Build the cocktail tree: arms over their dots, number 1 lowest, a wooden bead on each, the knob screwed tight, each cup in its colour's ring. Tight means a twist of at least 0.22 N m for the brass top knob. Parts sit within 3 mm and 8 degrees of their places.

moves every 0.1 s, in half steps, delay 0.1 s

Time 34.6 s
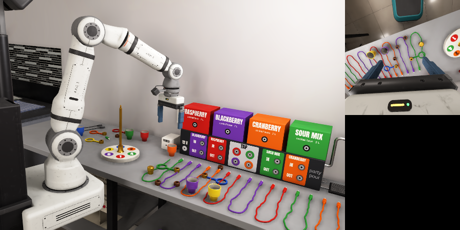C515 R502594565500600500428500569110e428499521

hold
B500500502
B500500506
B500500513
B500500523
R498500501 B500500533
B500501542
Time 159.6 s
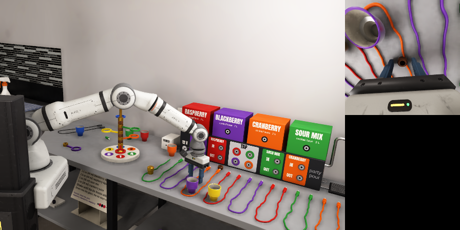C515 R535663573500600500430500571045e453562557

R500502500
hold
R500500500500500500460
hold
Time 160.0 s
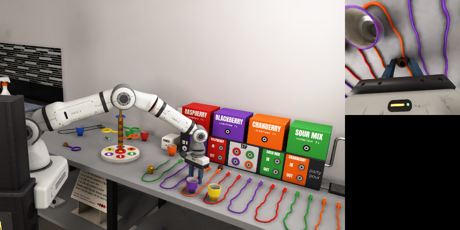C515 R535663573500600500430500571037e453563558

hold
hold
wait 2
R500492500
R496482501
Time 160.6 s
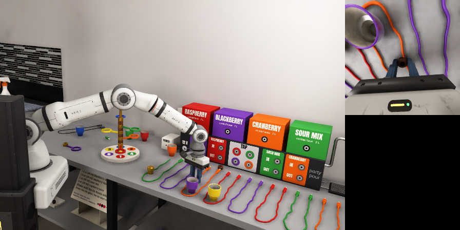C515 R535663573500600500430500571027e453563558

R484470510500494500500
R471462521500488500500
R453450535498478501500
R436438548498472501500
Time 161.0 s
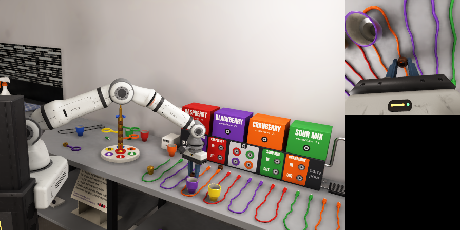C515 R531657576500600500426500567027e451557558

R420428557500464500500
R412422562500462500500
R410420565500460500500
R409422567501460502500
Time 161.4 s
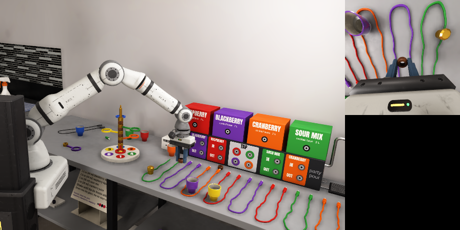C515 R515643587501600500412501547027e439539563

R409422567501458502500
R408422570501460502500
R408422570500460500500
R410424571501460502500
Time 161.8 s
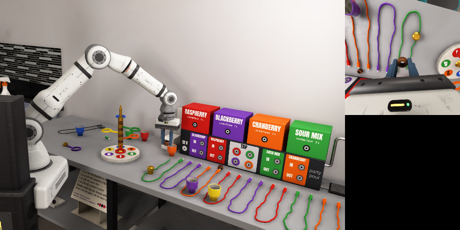C515 R497627601501600500402501520027e424524568

R410424571499460503500
R410424571499462503500
R410424571500462500500
R410426571500462500500
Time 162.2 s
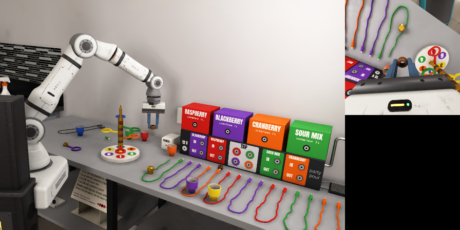C515 R479612615500600500400500493027e409514570

R410426571501462502500
R411428573501462502500
R409430574501462502500
R408436570500462500500
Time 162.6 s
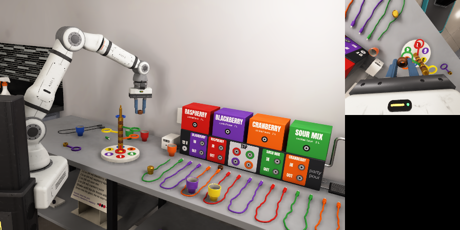C515 R460597630500600500406500467027e396508571

R414446564500468500500
R423460554501474502500
R442476539501482502500
R456490526501486502500
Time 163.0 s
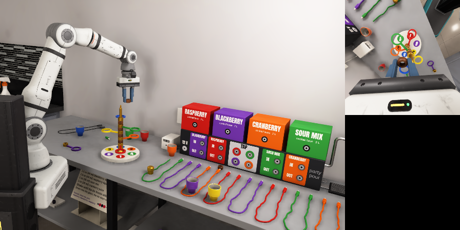C515 R444587642500600500415500447027e386505572

R469498515
R480502509
R489504506
R494504502500498500500
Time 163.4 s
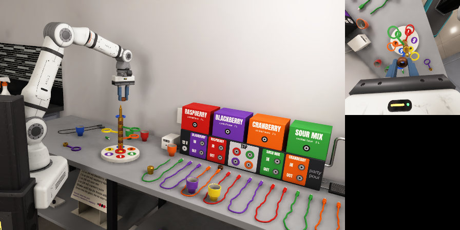C515 R438586645500600500417500444027e384504573

hold
hold
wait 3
R495504491
R490508484502500499500
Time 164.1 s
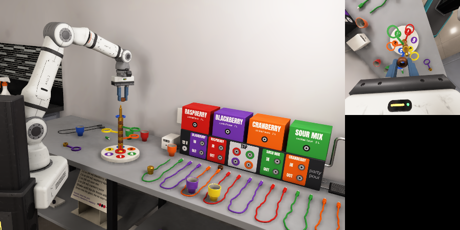C515 R437587645500600500418500443027e383504573

R489512481
R492514484
R497518492
R499522498
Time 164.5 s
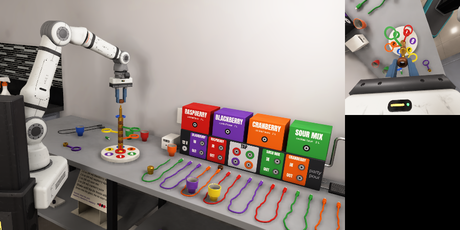C515 R436589642500600501418501443027e382503570

R500524500
R500524500
R500524500
R500524500
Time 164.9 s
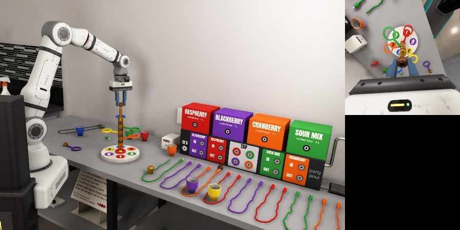C515 R436594641500600501418500443027e382503571

R500530500
R500538500
R500544500
R500544500
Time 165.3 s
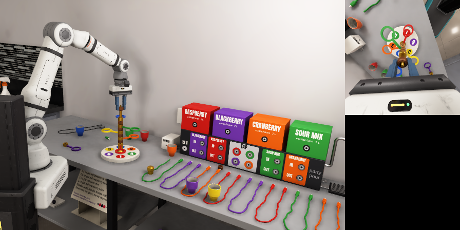C515 R435600641500600501418500443027e384504573

R500536500
R500526500
R500516500
R500508500
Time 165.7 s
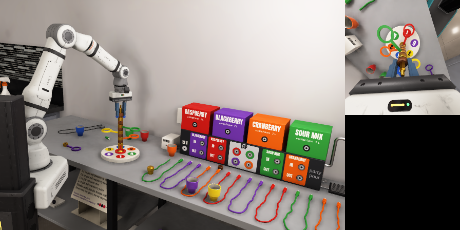C515 R435607641500600500418500443027e385505575

hold
hold
R500500500500500500515
hold
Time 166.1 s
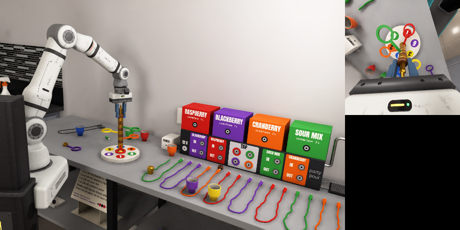C515 R435609641500600501418500443027e386506575

hold
hold
hold
hold
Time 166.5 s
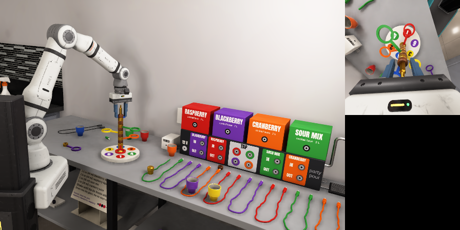C515 R435609641500600501418500443042e386506576

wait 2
R500488500
R500476500
R498464501
R493462505
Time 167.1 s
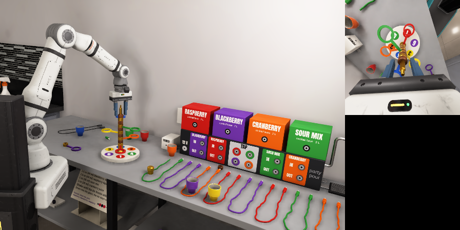C515 R435606641500600501418500443042e385505575

R477472519506494504500
R457488534509486507494
R433502551515480512500
R412514564518476515500
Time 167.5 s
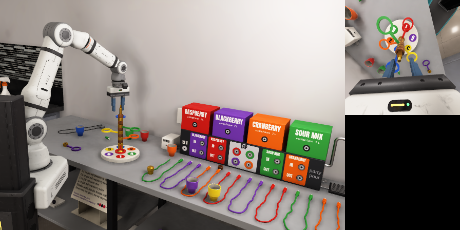C515 R429601646497600505422500438036e383504573

R397528563515474514500
R386542556510476511500
R383552541506478504500
R383560528500482500500
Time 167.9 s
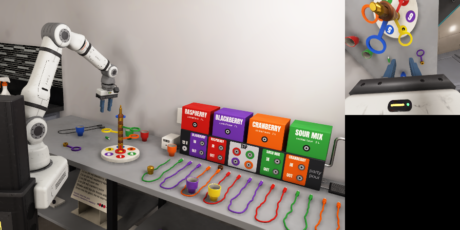C515 R408607658487598512433500426036e379505577

R384566515496484495500
R386570508494486494500
R389572503492488490500
R392576499492488488500
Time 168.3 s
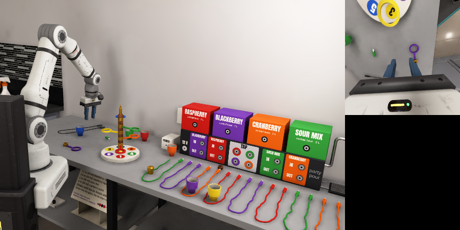C515 R385621661489599508442500419036e373506583

R398584499492490488500
R407590500494490489500
R426588500495492493500
R444582498496494495500
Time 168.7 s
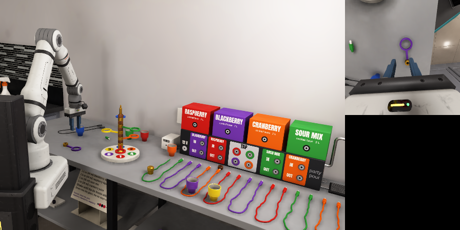C515 R365638661498600502448501415036e364511594

R468568498
R483550500499500498500
R494532500
R497520499
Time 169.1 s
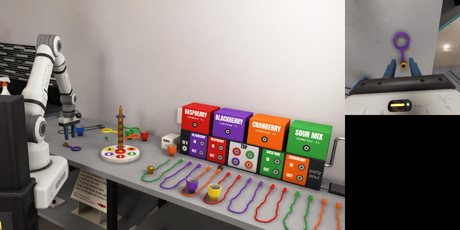C515 R359651661500600500449500414036e360517603

R499512498
R500506500
hold
hold
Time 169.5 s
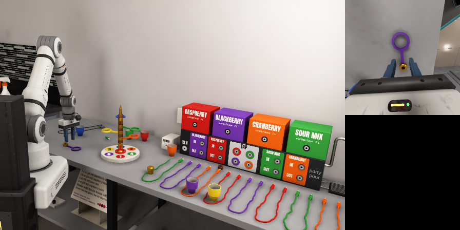C515 R359653660500600500449500414036e360519605

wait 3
R500512500
R500524500500498500487
R500536500
R499538503
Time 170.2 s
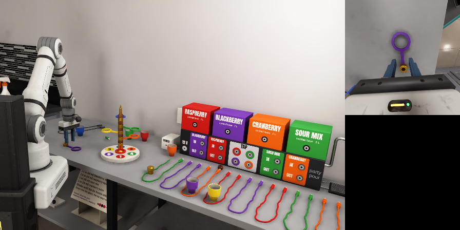C515 R359656661500600500450500413030e360520607

R498534501
R500526500
R500516500
R500508500
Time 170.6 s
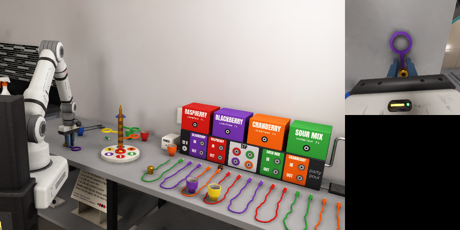C515 R359663661500600500450500413023e360524611

hold
hold
R502500499500500500477
hold
